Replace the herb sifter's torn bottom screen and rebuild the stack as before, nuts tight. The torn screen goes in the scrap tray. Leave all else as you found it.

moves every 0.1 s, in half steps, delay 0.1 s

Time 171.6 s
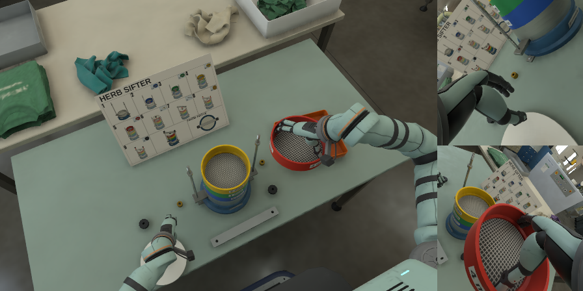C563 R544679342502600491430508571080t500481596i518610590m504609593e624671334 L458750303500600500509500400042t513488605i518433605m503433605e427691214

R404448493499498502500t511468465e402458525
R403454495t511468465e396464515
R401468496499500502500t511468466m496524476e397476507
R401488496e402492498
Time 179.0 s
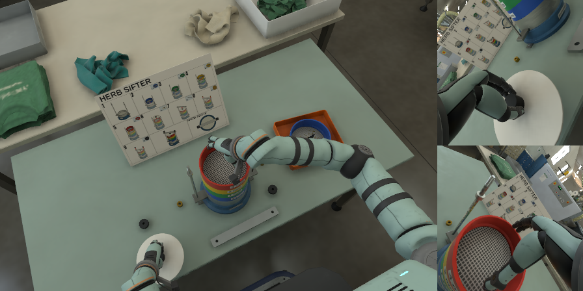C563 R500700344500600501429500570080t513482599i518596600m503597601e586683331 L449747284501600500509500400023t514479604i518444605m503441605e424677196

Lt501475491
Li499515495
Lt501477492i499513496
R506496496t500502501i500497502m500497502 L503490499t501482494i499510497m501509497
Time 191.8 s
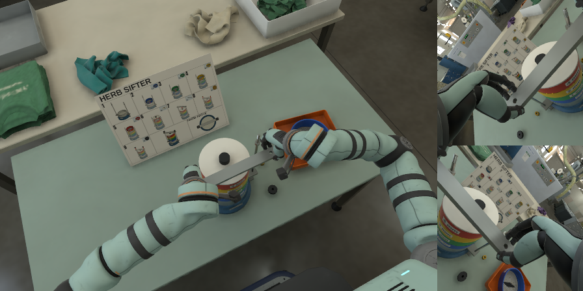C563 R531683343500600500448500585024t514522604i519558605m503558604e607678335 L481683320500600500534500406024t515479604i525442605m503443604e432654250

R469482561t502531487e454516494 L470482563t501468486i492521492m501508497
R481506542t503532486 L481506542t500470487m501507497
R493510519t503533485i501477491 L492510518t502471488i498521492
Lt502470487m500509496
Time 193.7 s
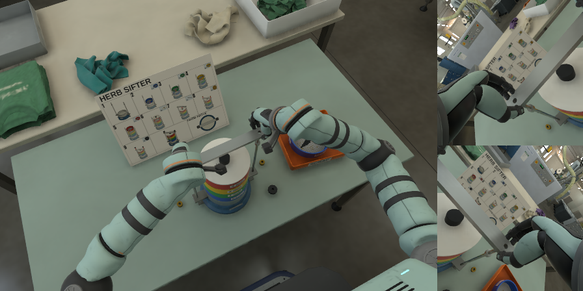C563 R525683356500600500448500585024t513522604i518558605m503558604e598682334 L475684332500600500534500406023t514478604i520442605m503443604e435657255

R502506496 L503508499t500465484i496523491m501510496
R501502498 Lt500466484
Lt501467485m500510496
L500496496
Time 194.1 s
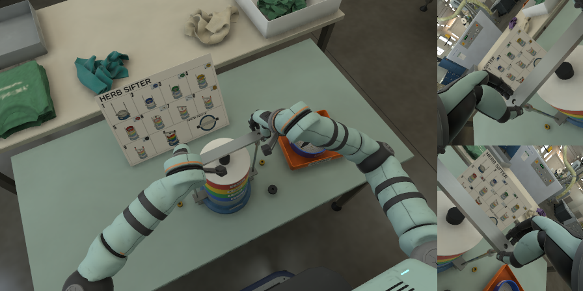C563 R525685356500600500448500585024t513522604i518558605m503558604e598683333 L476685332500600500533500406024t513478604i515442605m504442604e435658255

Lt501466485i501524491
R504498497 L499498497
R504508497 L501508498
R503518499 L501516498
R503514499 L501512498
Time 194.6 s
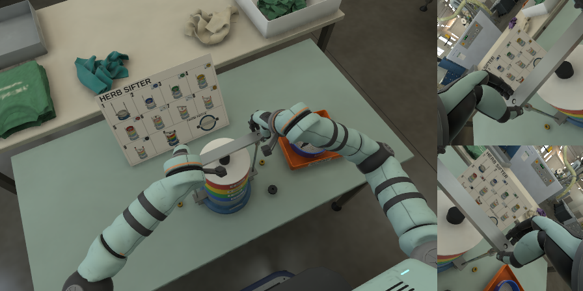C563 R525686356500600500448500585024t514522604i518558605m503558604e598684333 L476687332501600500533500406024t513478604i516442605m503442604e435659255

R500504500 L498504499
R499500497 L497500496
hold
R502500496 L499500497
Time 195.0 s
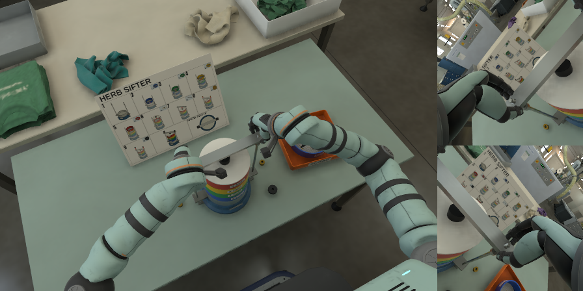C563 R525689356500600500448500585024t514522604i518558605m503558604e599686332 L476689332500600500533500406024t513478604i516442605m503442604e434661255

L500498496t501467485i501523491
R504498497 L502498496
R505498498 L504498497
L503498499
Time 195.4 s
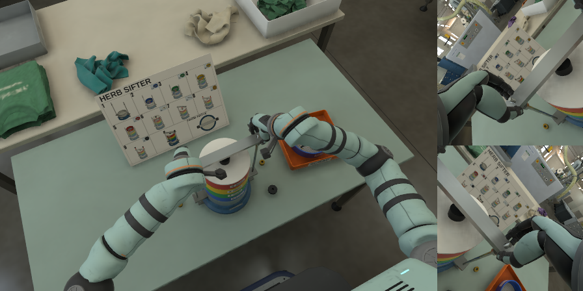C563 R525690355500600500448500585024t514522604i518558605m503558604e599687332 L476689332501600500533500406024t513478604i516442605m503442604e434661255

R502498501 Lt501466485i500524491m501511496
L500498500
R500498500 L498500499
R501506498 L499506497
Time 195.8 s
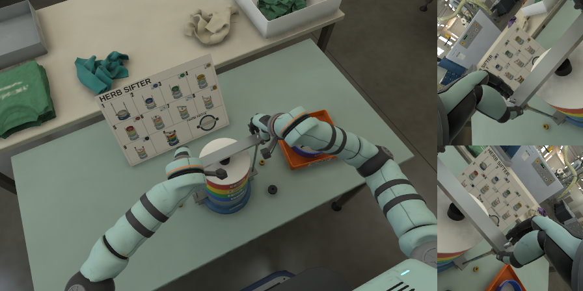C563 R525690356500600500448500585024t514522604i518558605m503558604e599687332 L476690332500600500533500406024t512478604i515442605m504443604e435661255

R501516498e497522492 L499514497t501465484i503525490
R501520498 L499520497
R502518496 L500518496
R502508496 L502508496i498523491
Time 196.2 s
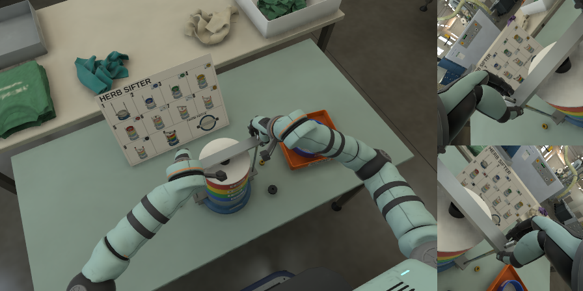C563 R525694356500600500448500585024t514522604i518558605m503558604e599691331 L475694332500600500533500406024t513479604i519442605m504443604e434664255

L504500497t499466485i497522492
Rt500532486
R501500498 Lt500467485i501523491
Rt499525491i499483495m501492498 Lt500474490i501518494m500508497
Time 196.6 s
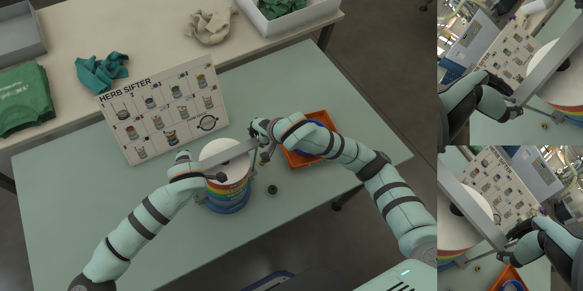C563 R525695356500600500448500585024t513522604i518558605m503558604e599691331 L476694332500600500533500406024t512478604i516442605m504443604e434664255

R501500498500500500500t500509498i499494499m500497499 Lt499491498i500506499m500503499
R503500499500502500500t500499500i500501500m500501500 L501500498500502500500t500501500i499500500m500499500
Rt500499500i500501500 Li499499500m500499500
R501500498t500499500i501502500m500502500 L501500498500502500500t500502500i499498500m500498500
Rt500498500i500502500m500502500 Lt499502500i499498500m500498500
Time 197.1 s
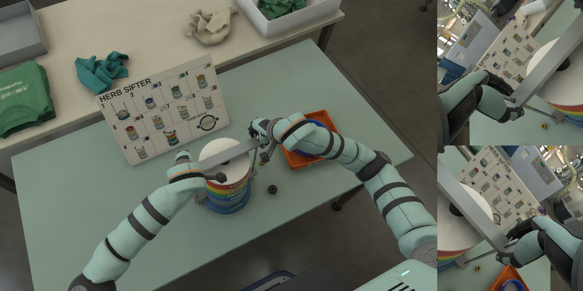C563 R525695356500600500449500586027t514520604i518560605m503559604e599691331 L476695332500600500533500406027t513481604i517440605m504441604e434664254

R501494498t500494500i500506500m500506500 L501494498t500506500i499494500m500494500
R502478496t500492500i500506500m500507501 L501478498t500508500i501493500m500494501
R502458496t499494500i500504500m500504501 L502458496t500505500i502496500m500496501
R501446498500498500500t499498500i500501500 L502446496i502499500
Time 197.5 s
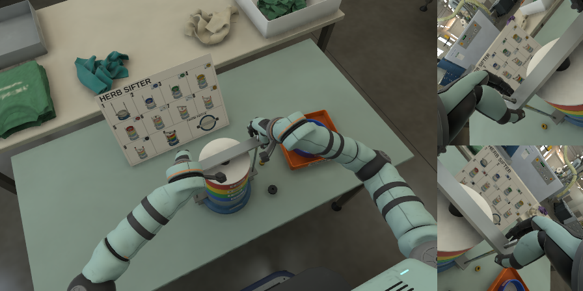C563 R525693356500600500449500586037t513515605i518565605m503564605e599690331 L475693332500600500532500405037t513485604i516435605m504436604e434663254

R504448500 L497448496i501501500
R519476511e505494503 L478478494500510500500
R537514526 L459516494500524500500t500499500e481538469
R543548531 L448546493500532500500e479560459
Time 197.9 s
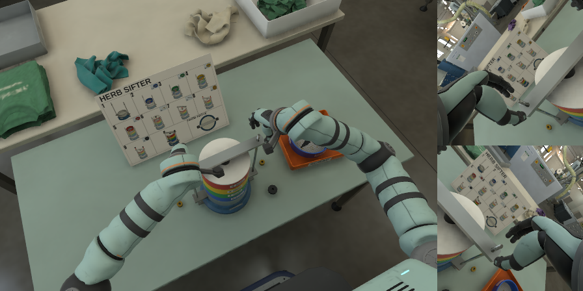C563 R526685357500600500448500585040t513513605i518566605m503565605e599684333 L473685332500600500529500404041t513488604i517434605m504435605e433659253

R544570534 L446566493500534500500
R538584531 L452576493500530500500
R531590528502498501500 L463582494500526500500
R515592520502494501500 L479590493502520501500
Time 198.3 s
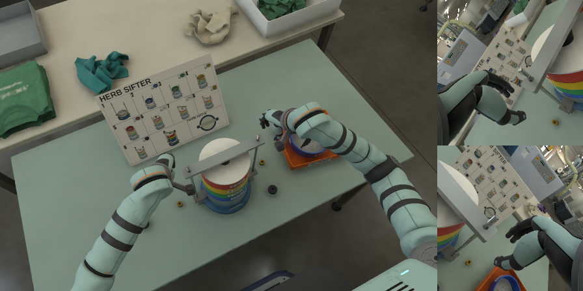C563 R536702365500600499448500585040t513513605i518566605m503565605e610699326 L461701331501600500503500400040t513487604i517434605m504435605e429675242

R500594513500492500500 L494596495501512503500
R494596508500490500500 L502598496499508502500
R492598503502488501500 L505598498500508500500
R493596501502482501500 L505598498
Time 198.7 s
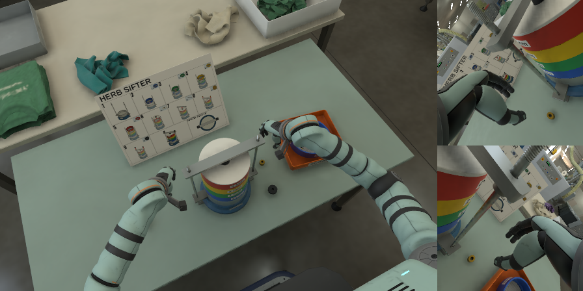C563 R536721369500600499443501582040t513513605i518566605m503565605e612706321 L459720330500600500494500400040t513487604i517434605m504435605e430684239

R496592498500472500500 L504598497
R498590499500466500500 L504596497
R498588499502466501500 L503592499
R501572498502472501500 L501576498
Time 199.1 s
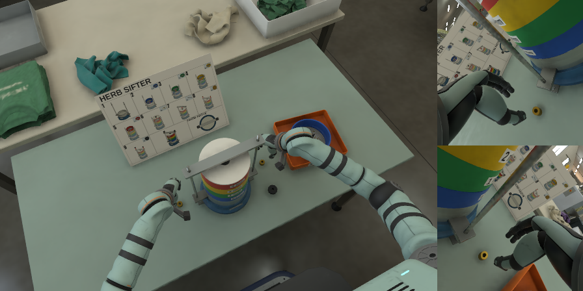C563 R535745369501600500426501567040t513513605i518566605m503565605e614713315 L460745330500600499492500400040t513487604i517434605m504435605e436698237

R501552498499480502500 L502554496
R501528498499490502500 L502526496
L503506499
hold
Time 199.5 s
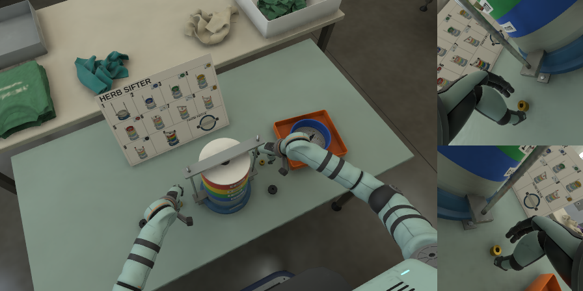C563 R535755369500600500418500557040t513513605i518566605m503565605e614714314 L460756330500600500492500400040t513487604i517434605m504435605e438702236

L501496498
hold
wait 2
L501494498
hold
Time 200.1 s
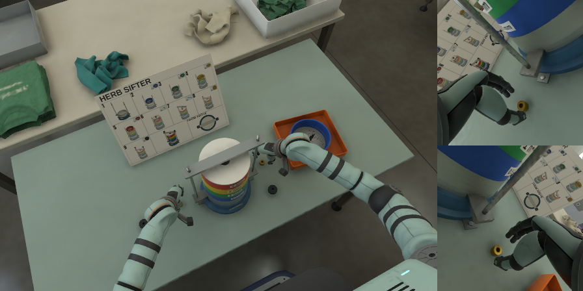C563 R535755369500600500418500557040t513513605i518566605m503565605e614714314 L460756330500600500492500400040t513487604i517434605m504435605e438702236

hold
hold
R499512497500498500500t500502500i499499500m500499500 L501512498t500499500
R499526497t501513498i499492499m500495499 L498526499t501486498i500509499m500505499
R501530498t500503500i500498500m500498500 L498530499t500498500i500502500m500502500
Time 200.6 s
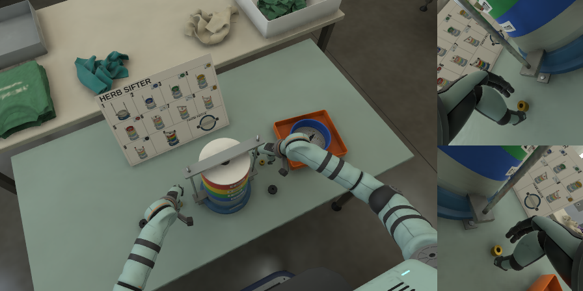C563 R535757369500600500418500557040t513513605i518566605m503565605e614714314 L460757330500600500492500400040t513487604i517434605m504435605e439702236

R501528498t501512498i500492499m500495499 L503528499t501487498i500509499m500505499
R501514498t500496500i500501500m500501500 L503516499t500504501i500498501m500500501
R501502498t500496500
Rt499494501
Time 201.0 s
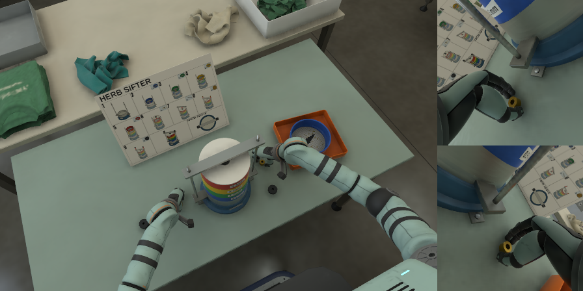C563 R535763369500600500417500557025t513522603i518559605m503561605e613716313 L460763330500600500492500400025t513478603i517441605m504439605e441705237

Li500496500
Rt500502500i500499500m500498500 Lt500497500i500503500m500503500
R500498500500502500500t500508500i500492500m500492500 L501500498500502500500t500495500i500505500m500505500
Rt500504500i500496500m500496500 Li500509500
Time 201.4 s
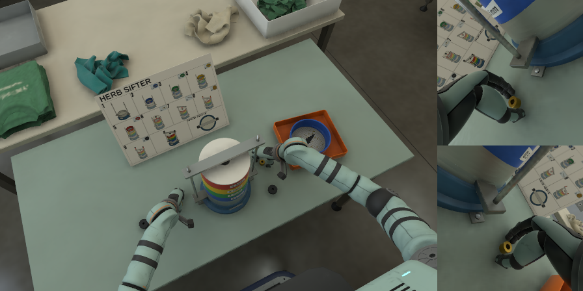C563 R535763369500600500418500557030t513518604i518560605m503561605e613716313 L460763330500600500491500400029t513482605i517440605m504440605e441705237

Rt500506499i500498500m500499500 Lt500495500i500506500m500505500
Rt501510498i500496499m500499499 Lt500495500i500506500m500505500
Rt501511497i500495498m500498499 Lt500495500m500505500
Ri500495499 Lt500495500
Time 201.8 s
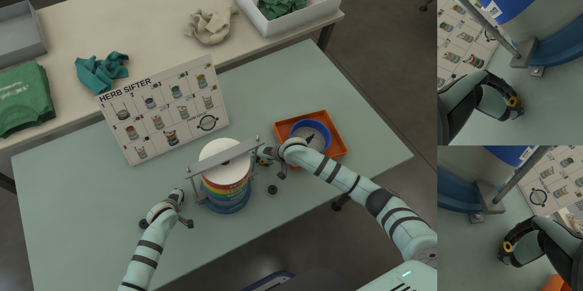C563 R535763369500600500418500557017t513527603i518555604m503558604e613716312 L460763330500600500491500400018t513477605i517446606m504446606e440705237

Rt500505499i500496499m500498500 Lt500496499i500504499
Rt500501500i500498500m500500501 Lt500492498i500507498m500502499
R501496498t500498501i500499500m500501501 Lt500489496i500509497m500504498
R501494498t500499501m500500501 L501496498i500507498
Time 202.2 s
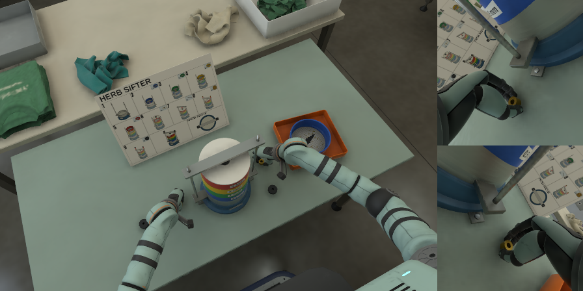C563 R535763369500600500418500557016t513528603i518556604m503556605e613716312 L460763330500600500491500400015t513475605i518448605m504448605e440705237

R501482498i500498500 L500484500t501489497i500507498
R501462498t500502500m500499500 L500464500500498500500t501491498
R501434498 L501434498t501493498i499505498m500503499
R500410496500498500500t500503499i500498500m500498499 L503408499
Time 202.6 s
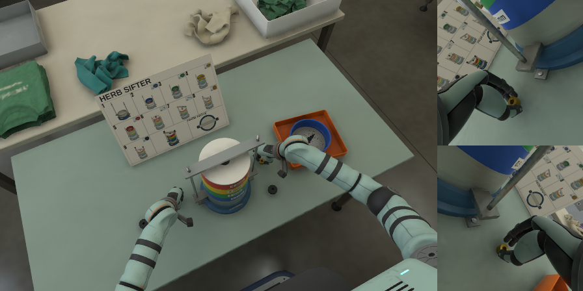C563 R535757369500600500418500557016t513527604i518554605m503556605e614715313 L460758330500600500492500400014t513475604i518449605m504448605e439703236

R498396495t500504499i500498500 L503394499t501492498
R499390497t500499501i500498501m500496500 L504388502t501491498i500506499
R499390497t500499500i500501500m500500501e496464531 L504388502t501489497i500507498m500503499
R498390495t500497502i500500501m500499501 L504388502
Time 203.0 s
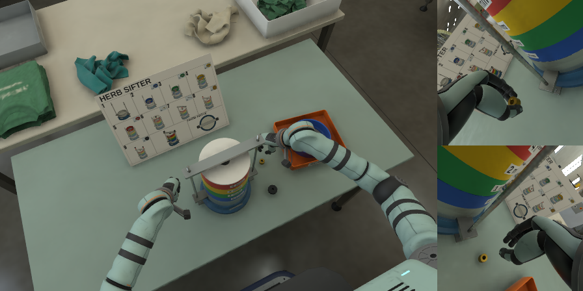C563 R534732368500600500418500557012t513528604i518552605m503553605e616706321 L460732331500600500492500400014t513475604i518449605m504448605e433691238

R498388495t500499500i500499500 L504388502m500504499
R498398495t500499501i500499500m500498500 L504396500
R500440496 L503438499
Lt501491498i499506499m500503499
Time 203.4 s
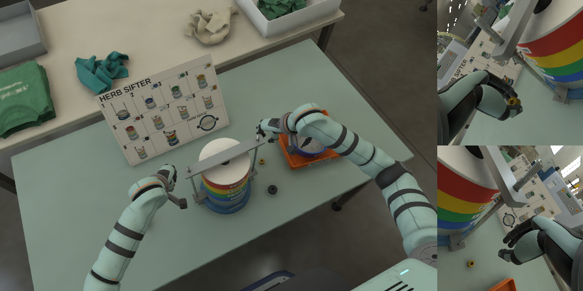C563 R534713368500600500418500557013t513527604i518552605m503553605e615698326 L460713331500600500492500400013t513475604i518449605m504448605e430682240

Lt501493499i500505499
Rt500498500i500502500m500502500
R501514498t500492500i500508500m500508500 Lt501493498i500505498
R503538499t500489500i500511500m500510500 Lt500494498i499504498m500502499
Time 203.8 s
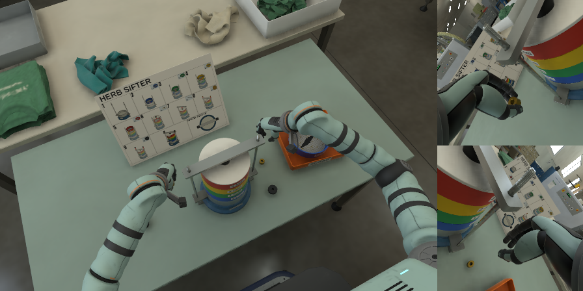C563 R534713368500600500418500557014t513526605i518553605m503553605e615697327 L460713331500600500492500400014t513475605i518449606m504448605e430681241

R504564502 Lt500496499i499502499m500501499
R503582504i500505500 Lt500495499
R503592504m500502500 L501496498t501492498i500504499m500502499
R503594504 Li500505499
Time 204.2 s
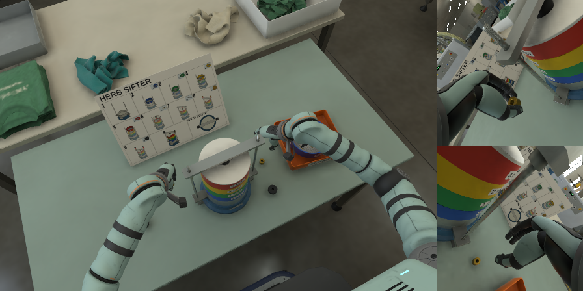C563 R534729369500600499418500557033t513516605i518563605m503562605e615704323 L460713331500600500492500400015t513476605i517449605m503448605e430681241

R502594501 Lm500503499
R502590501 Li500506498
R504574502
R502552501
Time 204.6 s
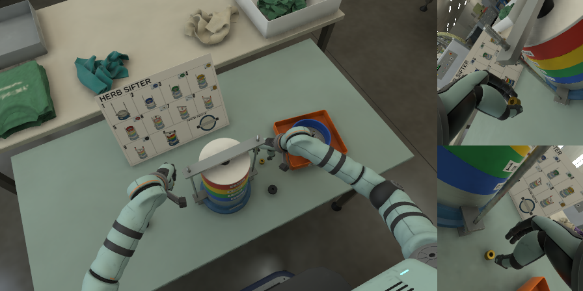C563 R534751370500600499417500556034t513516605i518563605m503563605e614713316 L460712331500600500492500400014t513475604i518449605m503448605e430680241

R503528499
hold
hold
hold
hold
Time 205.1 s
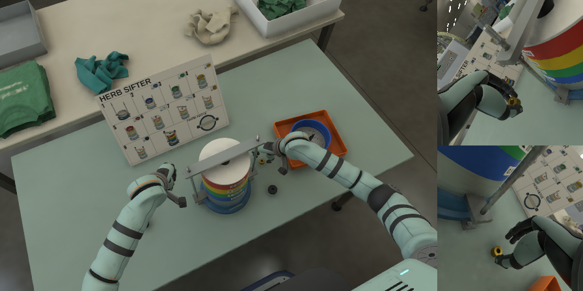C563 R535755370500600500418500557034t513516605i518563605m503563605e614714315 L460712331500600500492500400014t513475604i518449605m503448605e430680241

hold
R501512498
R501526498
R503530499
R503528499
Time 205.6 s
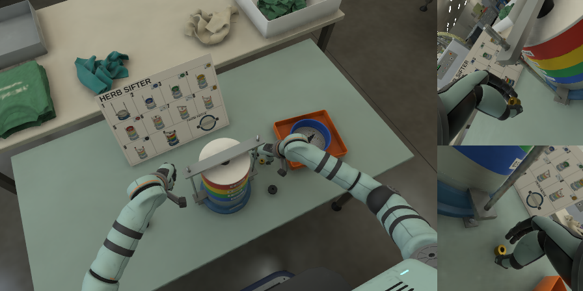C563 R535760370500600500418500557034t513516605i518563605m503563605e613715314 L460712331500600500492500400014t513475604i518449605m503448605e430680241

R501516498
R501502498
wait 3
R501498498500502500500t500504500i500498500m500497500
Rt500510500i500492500m500491500 L503496499500502500500
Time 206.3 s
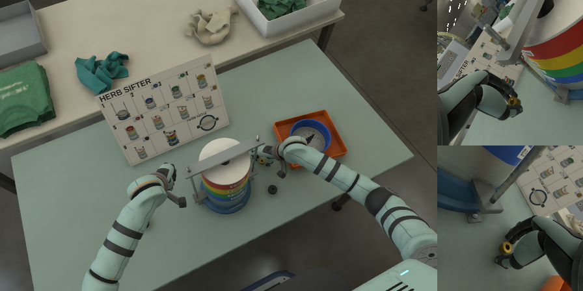C563 R535763370500600500418500557034t513516605i518563605m503563605e612716313 L460712331500600500492500400014t513475604i518449605m503448605e430680241

Rt500505500i500495500m500496500
Rt500507499
Rt501511497i500495499m500497499 L501498498
Rt501512497i500494499
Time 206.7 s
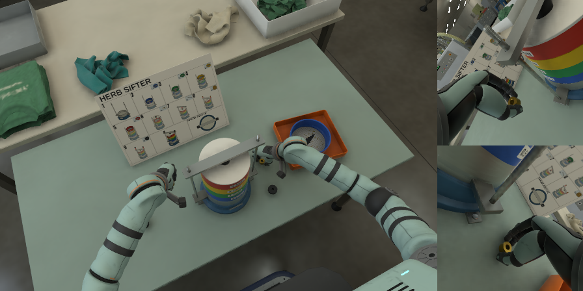C563 R535763370500600500418500557023t513521605i518557605m503557605e612716313 L461712331500600500491500400014t513475604i518449605m503448605e430680241

hold
Ri500495498m500497499
Rt500506498
R501494498i499494498
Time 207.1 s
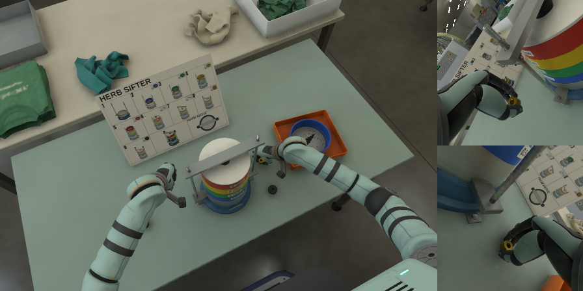C563 R535763370500600500418500557014t513528603i518555605m503555605e612716313 L460713331500600500491500400014t513475604i518449605m503448605e430680241

R501482498t500507498i499495499 L501488498
R501464498 L504480497
R499434497500498500500 L505468498500498500500
R500408496 L505458498
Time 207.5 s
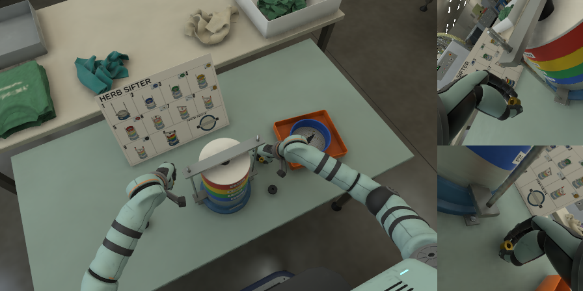C563 R534759370500600500418500557014t513528603i517555605m503554604e613715314 L461711331500600500491500400014t513475604i518449605m503448605e430679241

R498396495 L505450498
R496390494e498468528 L505444498
R496386494500500500500 L507442499
R496388494 L509442500
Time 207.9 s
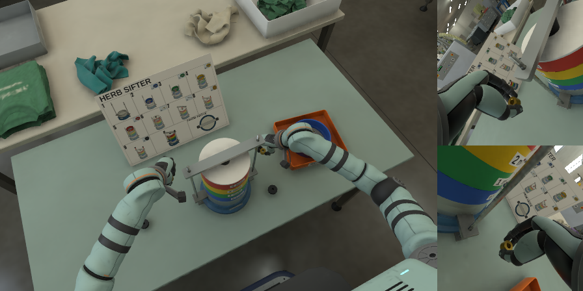C563 R534738369500600500418500557014t513528603i517555605m503554604e615709319 L462701331500600500492500400014t513475604i518449605m503448605e429674243

R497388492 L512444499
R497388492 L516446499
R495388491 L523448498
R493388488 L529450498
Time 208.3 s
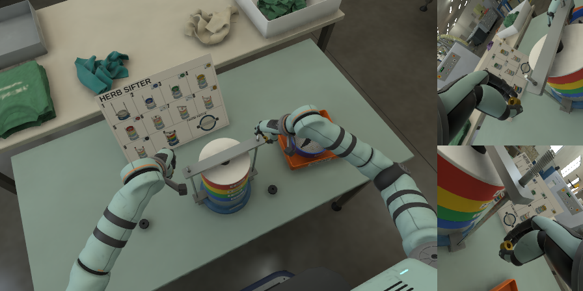C563 R533714368500600500418500557014t513528603i517555605m503554604e614698327 L464689332500600500492500400014t513475604i518449605m503448605e429666246

R491388482 L535454501
R486392478e475436526 L539462501
R477400465e468440522 L539478501
R469416453e467444518 L535496501
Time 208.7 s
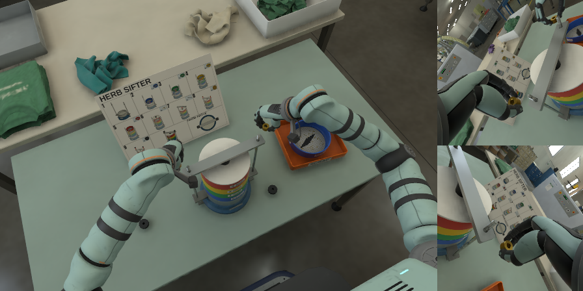C563 R530690365500600500418500557014t513528603i517555605m503554604e611683333 L471680332500600500492500400014t513475604i518449605m503448605e431660250

R472458456 L522508499
R478498466 L510510498
R490508480 L504506497
R497502492
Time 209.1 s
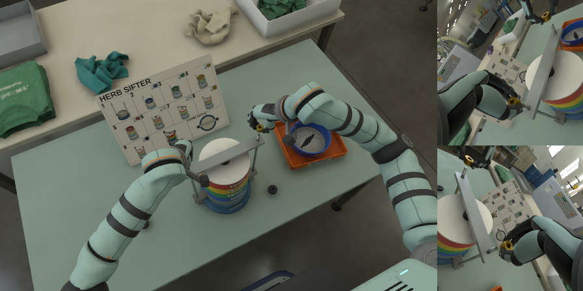C563 R524681356500600500418500557014t513528603i517555605m503554604e606676336 L476681332500600500492500400014t513475604i518449605m503448605e433661252

L501498498
hold
hold
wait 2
R504496497
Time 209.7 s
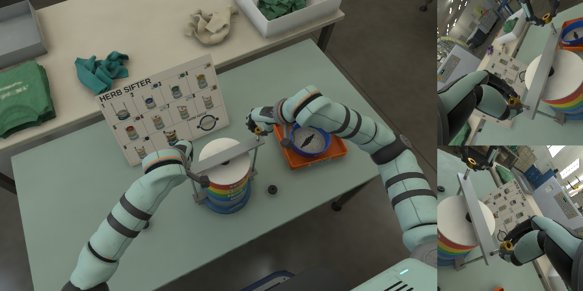C563 R524681355500600500418500557014t513528603i517555605m503554604e606676336 L476681332500600500492500400014t513475604i518449605m503448605e433661252

L501496498502500501500
hold
hold
R502502496 L504502497
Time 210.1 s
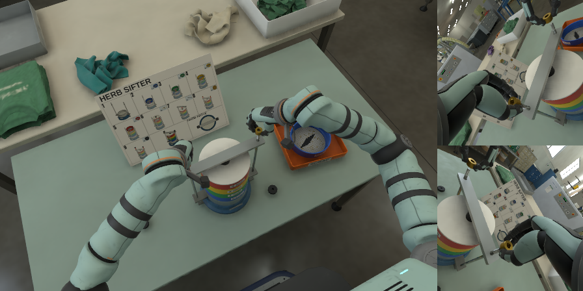C563 R524681355500600500418500557014t513528603i517555605m503554604e606676336 L476681332500600500492500400014t513475604i518449605m503448605e432661252

R503506495 L504506497
R502506496 L501506498
R502506496499500502500 L501506498
R502506496 L501504498
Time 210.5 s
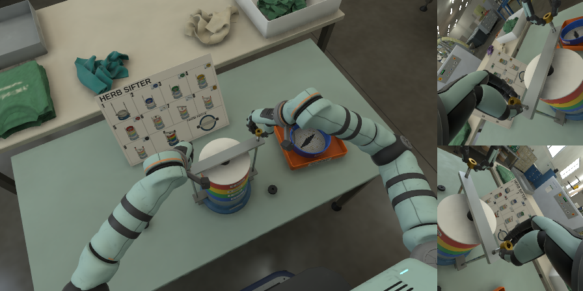C563 R524683355500600500418500557014t513528603i517555605m503554604e606677335 L476683332500600500492500400014t513475604i518449605m503448605e432662252

R501506498 L502504496
R501506498 L502506496
R502506496 L501506498
hold
